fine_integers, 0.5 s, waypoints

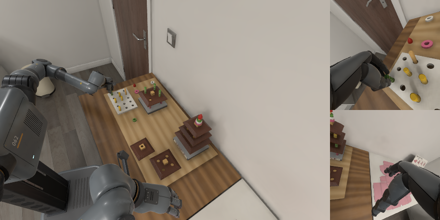R 561 -340 1095, 0 -1 -100, 96 -30 1, 96, tips 17 -13 122, 29 106 123, 6 107 125, -18 107 121. L 401 436 867, 0 2 -100, -22 -98 -2, 14, tips 17 -31 124, 25 -61 125, 6 -62 125, -13 -40 66. Base. Camera 530 -440 1664, 19 61 -77, 97 -24 5
56103,-33964,109476,25210,18580,-75,9600,1686,-1269,12194,2906,10596,12349,560,10700,12461,-1797,10679,12108,40078,43622,86697,-31064,3413,-6,1366,1681,-3133,12372,2473,-6070,12511,560,-6227,12457,-1309,-4001,6640,0,0,0

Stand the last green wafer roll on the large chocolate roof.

56110,-33984,109464,25213,18584,-72,9600,1682,-1266,12195,2905,10593,12350,560,10697,12462,-1797,10676,12109,40114,43611,86541,-31056,3421,-9,589,1678,-3330,12377,2447,-5714,12461,560,-5266,12466,-1330,-3997,6565,3,2,0
